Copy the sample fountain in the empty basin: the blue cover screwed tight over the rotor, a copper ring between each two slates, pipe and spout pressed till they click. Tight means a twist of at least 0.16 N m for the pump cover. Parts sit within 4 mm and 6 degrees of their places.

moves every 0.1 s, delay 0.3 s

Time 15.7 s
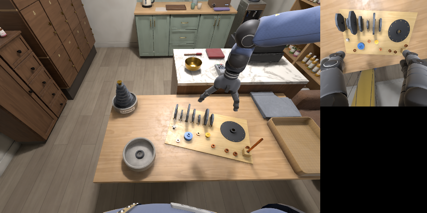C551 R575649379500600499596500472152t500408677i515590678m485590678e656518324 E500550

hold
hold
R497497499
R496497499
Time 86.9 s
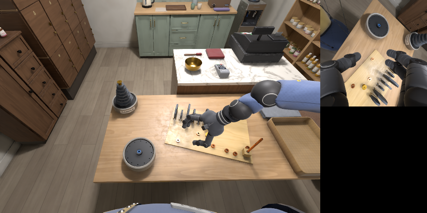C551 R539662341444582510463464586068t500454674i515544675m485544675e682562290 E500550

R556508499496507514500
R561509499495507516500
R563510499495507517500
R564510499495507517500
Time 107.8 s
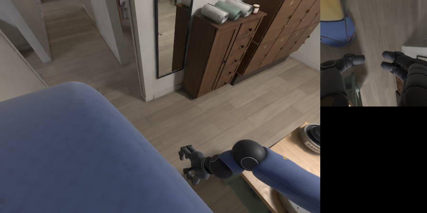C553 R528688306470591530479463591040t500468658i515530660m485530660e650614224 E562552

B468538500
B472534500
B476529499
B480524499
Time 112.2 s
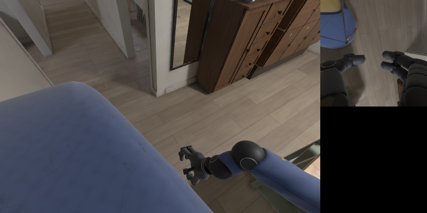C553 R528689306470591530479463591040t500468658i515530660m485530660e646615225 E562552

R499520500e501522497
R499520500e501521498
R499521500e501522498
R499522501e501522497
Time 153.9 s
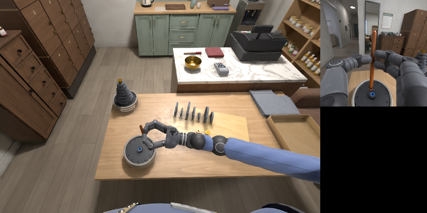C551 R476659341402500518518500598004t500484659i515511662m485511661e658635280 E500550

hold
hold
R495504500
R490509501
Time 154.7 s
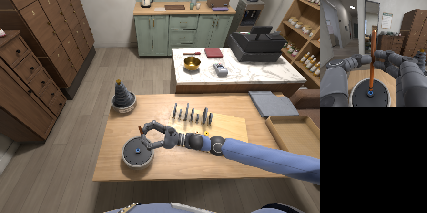C551 R473663342402500518518500598004t500484659i515511662m485511661e655639282 E500550

R484523501
R488523500e489509504
R492522500e492507503
R494520500e493507500
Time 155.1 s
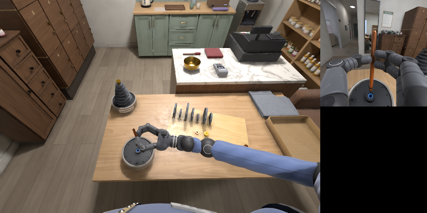C551 R465673344402499518518500598004t500484659i515511662m485511661e647647284 E500550

R496517500
R498511499500500499500
R499505499
hold
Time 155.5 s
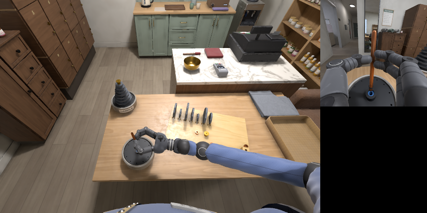C551 R463682344402499518518500598004t500484659i515511662m485511661e644650284 E500550

hold
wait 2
R498500499
R496501500
R495502500
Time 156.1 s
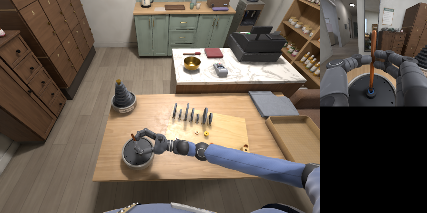C551 R463683344402500518518500598004t500484659i515511662m485511661e643650284 E500550

R495503500
R496503500
R496503500500500500500
R496503500
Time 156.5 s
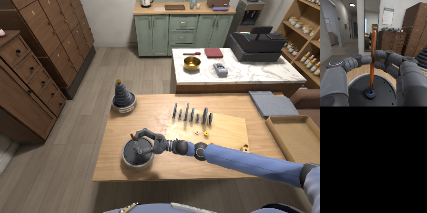C551 R462684344402500518518500598004t500484659i515511662m485511661e642651285 E500550

R496504500
R497504499
R498504499
R498504499
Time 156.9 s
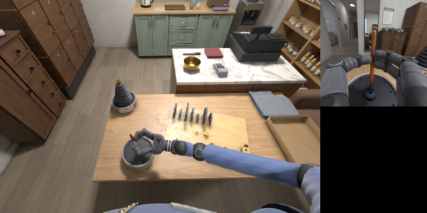C551 R460686345402500518518500598004t500484659i515511662m485511661e641653285 E500550

R499504499
R499506499
R500508499t500518488m500485490
R500511499
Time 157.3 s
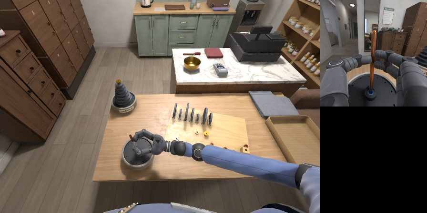C551 R460687345402500518518500598004t500484659i515511662m485511661e640653285 E500550

R499499499
R500498499
hold
hold
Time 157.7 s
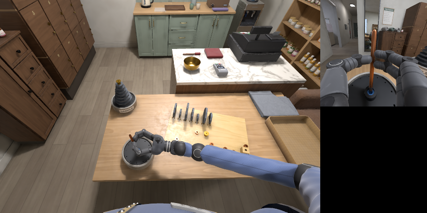C551 R460688345402500518518500598004t500484660i515510662m485510661e639654285 E500550

hold
hold
hold
R499500499
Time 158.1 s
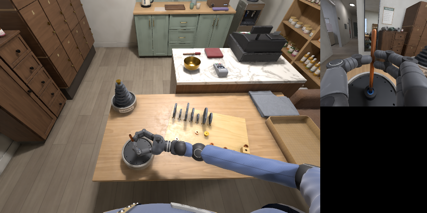C551 R460687345402500518518500598004t500484660i515510662m485510661e640653284 E500550

R499501499
R499502499
R499502499
R499503499
hold
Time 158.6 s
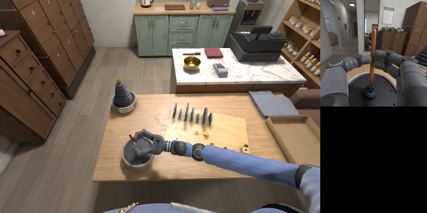C551 R460688345402500518518500598004t500484660i515510662m485510661e640654284 E500550

hold
R500501499
hold
R500500500
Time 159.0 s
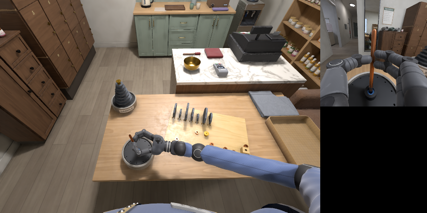C551 R460688345402500518518500598004t500484660i515510662m485510661e639654285 E500550

R500499498
R500499497500500500500
R499500497
R498501499
hold
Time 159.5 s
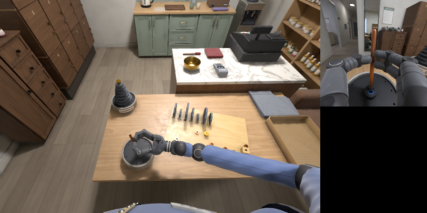C551 R460688345402500518518500598004t500484660i515510661m485510661e640653284 E500550

R499501499
hold
R498500499
hold
R498500500
R498498501
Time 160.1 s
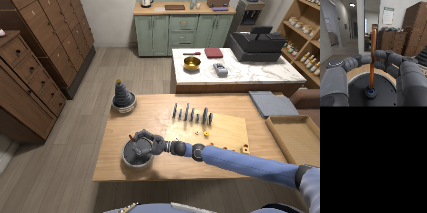C551 R460688345402500518518500598004t500484660i515510662m485510661e640654284 E500550

R499499500
R499500499
R499501499
R499502499
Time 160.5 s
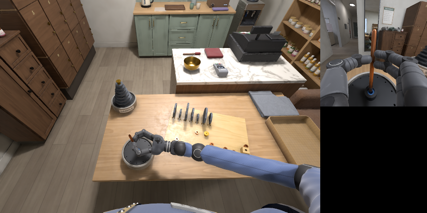C551 R460688345402500518518500598004t500484660i515510661m485510661e639654285 E500550

hold
R500502499
R500501499
R501500500
R501500500t500519486i500484490m500486491
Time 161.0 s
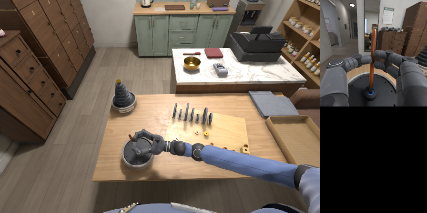C551 R460688345402500518518500598004t500484660i515510661m485510661e639654285 E500550

R501499499
R501499498
hold
R500500499
R499501499
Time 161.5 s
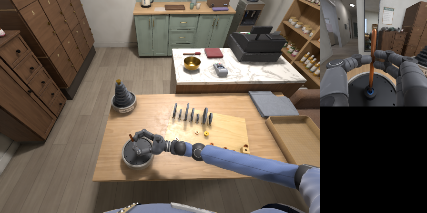C551 R461688345402500518518500598004t500484660i515510661m485510661e640654284 E500550

R499502499
hold
R498501499
R499500498
R500500497
hold
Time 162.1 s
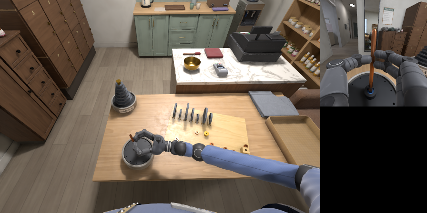C551 R460688345402500518518500598004t500484660i515510661m485510661e640654284 E500550

R498499497
R497498497
hold
R498497498
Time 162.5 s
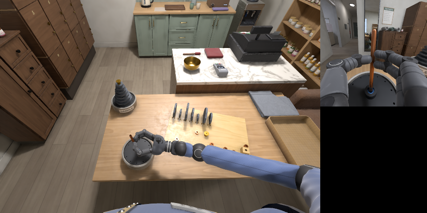C551 R461688345402500518518500598004t500484660i515510661m485510661e640654284 E500550

R498498498
R498500499
R499502499
R499502499
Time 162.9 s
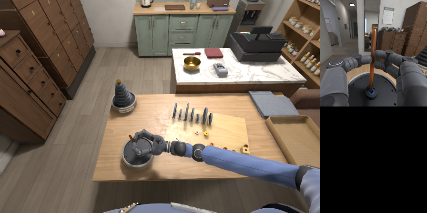C551 R460687344402500518518500598004t500484660i515510661m485510661e640654284 E500550

R499502499
R499503499
R500502500
R500501500
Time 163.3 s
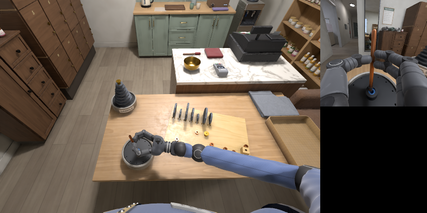C551 R460688344402500518518500598004t500484660i515510661m485510661e639654284 E500550

R499500501
R498500500
R498499500
R499499500
R499500500
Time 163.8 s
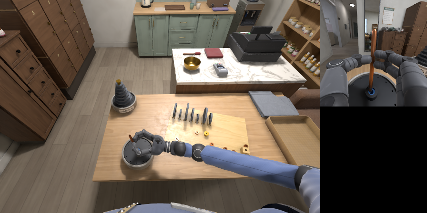C551 R460688345402500518518500598004t500484660i515510661m485510661e639654284 E500550

R499501500
R499501499
R499502499
hold
R499501499
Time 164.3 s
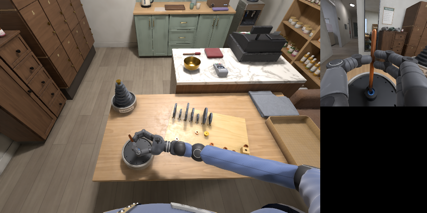C551 R459688345402500518518500598004t500484660i515510661m485510661e639654284 E500550

R500500500
R500500501
R500499501
R500499501
hold
R499501499
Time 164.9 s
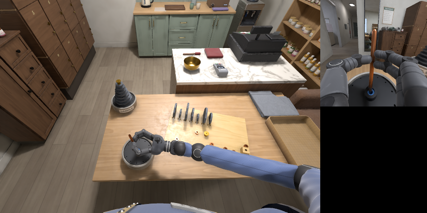C551 R460688345402500518518501598004t500484660i515510661m485510661e639654284 E500550

hold
R499502499
R499502498
R499501499
R501500499
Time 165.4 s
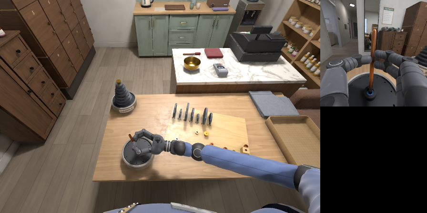C551 R460688346402500518518500598004t500484660i515510661m485510661e639654284 E500550

hold
R501499499
R501499500
R500499499
R500498498
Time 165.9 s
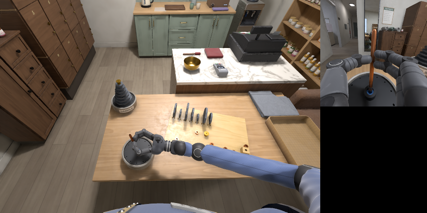C551 R460688345402500518518500598004t500484660i515510661m485510661e639654284 E500550

R500498498
R500499499
R499501499
R499502499
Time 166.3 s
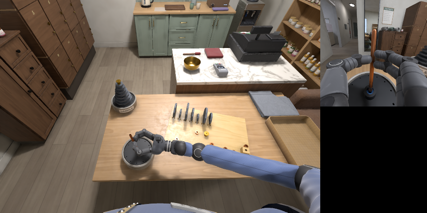C551 R461688345402500518518500598004t500484660i515510661m485510661e640654283 E500550

R499502499
R499502499
R498502499
R498502499500500500500
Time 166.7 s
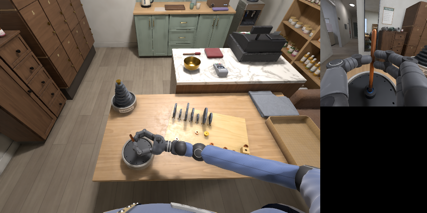C551 R461688345402500518518500598004t500484660i515510661m485510661e640654283 E500550

R499502499
R499503499499500500500
R499504499t500520485i500485491m500487492
R499505499500500499500
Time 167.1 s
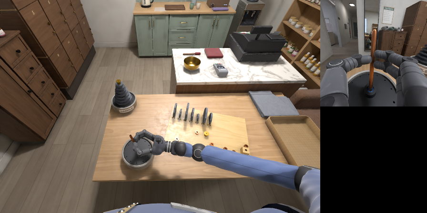C551 R461690345402500518518500598004t500484660i515510661m485510661e639654283 E500550

R499506499500500499500
R499506499
R500507499499500499500
R500507499
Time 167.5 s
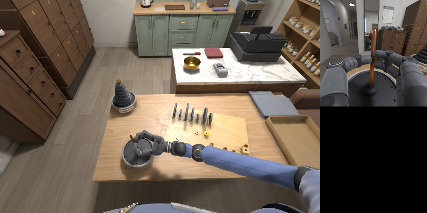C551 R460691346402501518518501598004t500484660i515510662m485510661e639655283 E500550

R500507499499500498500t500518487i500483489m500486491
R500507498499500498500
R500507498499500498500
R500506498498500498500
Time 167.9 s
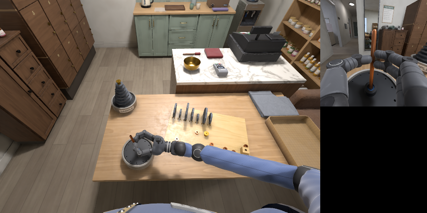C551 R460691346402501517517502598004t500484660i515510662m485510661e639655284 E500550

R499499499500500500500
hold
hold
hold
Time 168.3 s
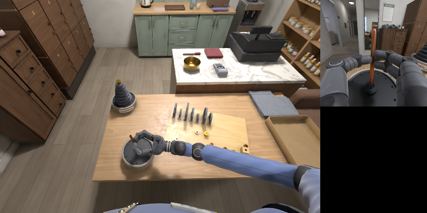C551 R460691346402503517517503598004t500484660i515510662m485510661e639654284 E500550

hold
hold
R499501499
R499503499
R499505499
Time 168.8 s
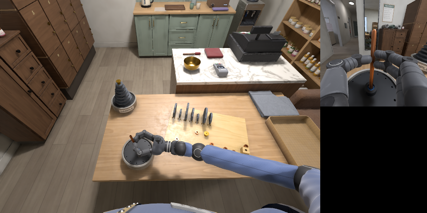C551 R460691346402502517517502598004t500484660i515510662m485510661e639655284 E500550

R499507499
R499508499
R499510499
R499512499
R500513499
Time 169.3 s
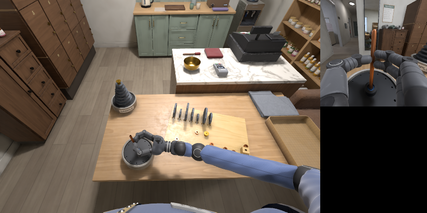C551 R460691346401501517517502598004t500484660i515510662m485510661e638655284 E500550

hold
R499509498
hold
hold
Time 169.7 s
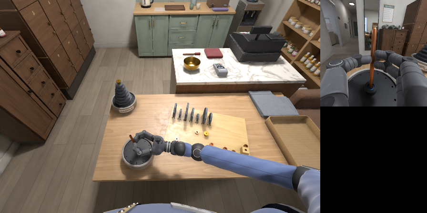C551 R460693346401501517517502598004t500484659i515510662m485510661e638655284 E500550

R501506498
R502505497501500500500
R503504497502500500500
R505504497
R505504497501501500500
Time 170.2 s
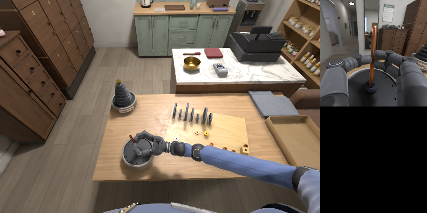C551 R460693346401502517517502598004t500484659i515510662m485510661e638655283 E500550

R504504497
hold
hold
R498503499
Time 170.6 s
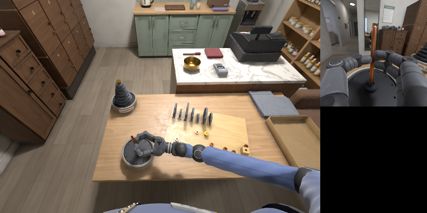C551 R462693345402500518518500598004t500484659i515511661m485510661e640655281 E500550

hold
Rt500500499i500509506m500511506
Rt500477505i500513503m500513503
Rt500483505i500517507m500517507
Rt500482504i500518506m500518506
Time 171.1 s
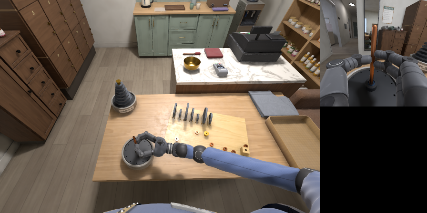C551 R463693345402500518518500598004t500484659i515510661m485510661e640655281 E500550

Rt500491507i500518505m500518505
Rt500491509i500519504m500519504
Rt500492508i500517503m500516503
Rt500488507i500511503m500510503
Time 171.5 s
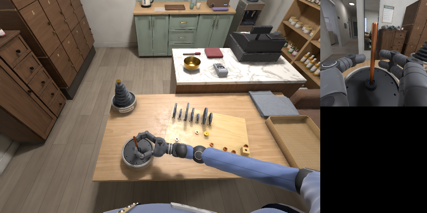C551 R463694344402501518518500598041t500466664i515529669m485529669e640655281 E500550

Rt500486506i500506503m500506503
Rt500487505i500504503m500504503
Rt500491504i500504503m500504503
Rt500496502i500505503m500505503
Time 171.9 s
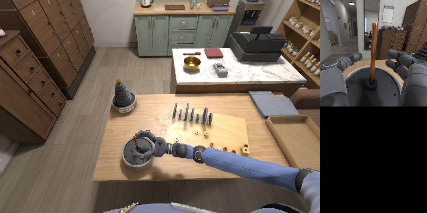C551 R463694344402501518518500598072t500453675i515547673m485547673e640655281 E500550

Rt500495502i500505503m500505503
R500499498t500499498i500505502m500505502
R507497497t500492497i500511501m500511501
R515495498502500499500t500485497i500518501m500518501
